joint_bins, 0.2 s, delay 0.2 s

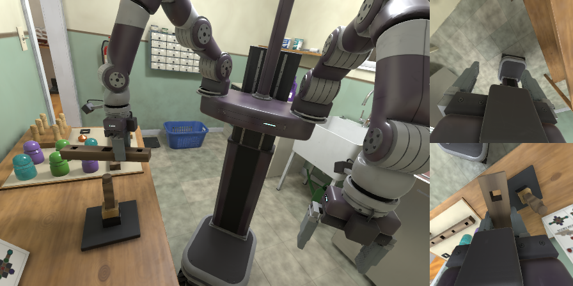R joints 22 52 -14 119 9 24 -145, 419 -321 1006, 0 7 -100, 91 42 3, 39. L joints 8 42 13 85 0 40 -8, 515 251 1039, 0 0 -100, 0 -100 0, 94. Torso joints 846. Base. Camera 831 86 1351, -86 -25 -45, -35 92 15

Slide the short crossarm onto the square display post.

120 135 126 114 127 137 116 1 128 128 128 128 128 128 128 255 128 128 128 128
